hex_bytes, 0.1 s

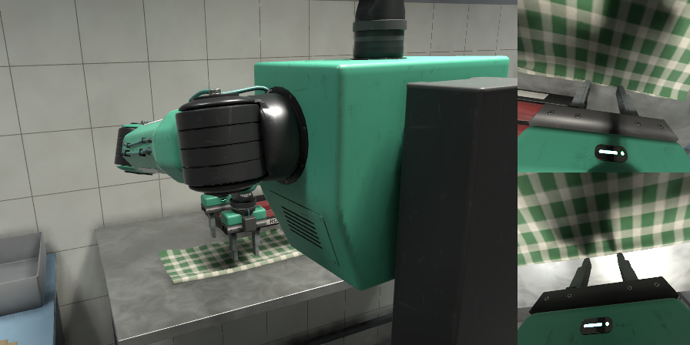R -49 519 1064, 1 100 -1, 90 -1 43, 50. L -122 524 1224, 1 100 0, -90 1 -43, 50. Base. Camera 567, -1 27 96, 100 3 0

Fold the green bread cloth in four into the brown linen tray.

7FD80282A8008008008B68027FD8228008008008BE800800800
